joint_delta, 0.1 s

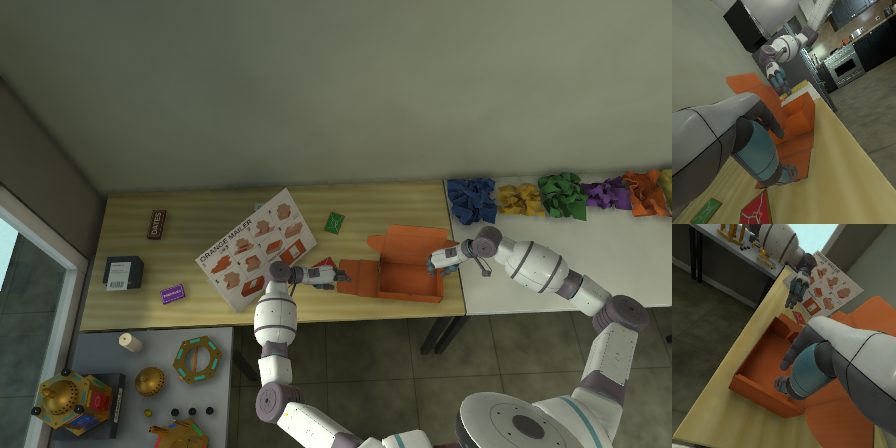R joints 78 50 -69 98 94 -57 -37, 683 -140 931, -1 5 -100, 26 96 4, 4, tips 22 40 153, 24 76 155, 9 54 92. L joints 61 38 -41 62 121 -80 -91, 740 220 870, -1 -53 -85, 2 85 -53, 36, tips 21 -19 153, 21 -96 155, 9 -54 93. Torso joints 513. Base. Camera 88 345 2578, 47 -9 -88, -20 -98 -1

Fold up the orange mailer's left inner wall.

R509478481515409523634496t500506499i500494499m500500498 L513485497471494486481486t500489500i501511500m500500500 B500500500
